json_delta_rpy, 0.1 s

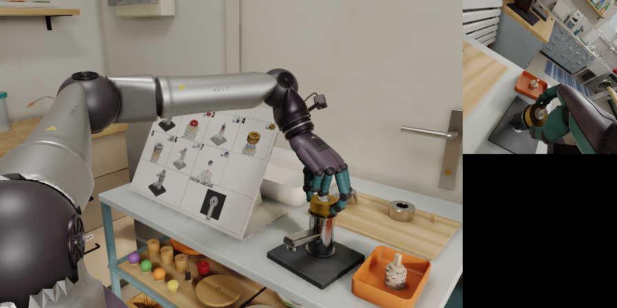R 600 -22 126, 2 1 -100, -14 -99 -1, 43, tips 13 17 124, 24 75 125, 6 75 125, -10 43 56, -22 42 51. Base. Camera -39 -345 462, 71 62 -32, 66 -75 -1

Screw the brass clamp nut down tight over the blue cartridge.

{"arm": {"rotation": {"roll": 0.0, "pitch": 0.1, "yaw": -7.1}, "grip": 0.29}}
